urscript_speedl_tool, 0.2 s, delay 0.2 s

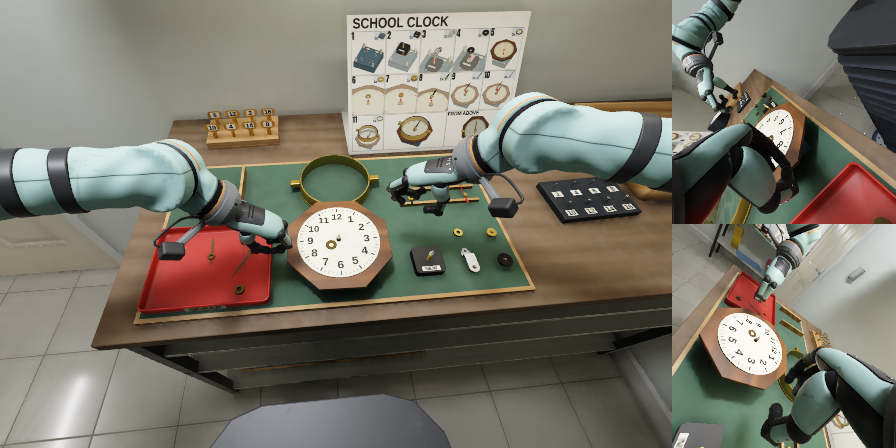R 135 387 312, 0 100 0, -91 -1 42, 18, tips 14 19 90, 14 61 91, 5 36 62. L -102 431 250, 0 100 1, -100 1 -8, 0, tips 14 -33 90, 16 -42 92, 5 -36 60. Base. Head -5 46. Camera 521, 1 81 58, 100 -1 0

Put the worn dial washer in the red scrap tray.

speedl(in_tool([0.000, 0.000, 0.000, 0.00, 0.00, 0.00]), a=5) # right
rq_move(199) # right
set_thumb([0.000, 0.000, 0.000]) # right
set_index([0.000, 0.000, 0.000]) # right
set_middle([0.000, 0.000, 0.000]) # right
speedl(in_tool([-0.022, -0.078, 0.001, 0.00, 0.02, 0.39]), a=5) # left
rq_move(200) # left
set_thumb([-0.001, 0.016, 0.001]) # left
set_index([-0.003, -0.017, 0.000]) # left
set_middle([0.000, 0.000, 0.000]) # left
set_base([0.000, 0.000, 0.00])
set_head([0.00, 0.00])
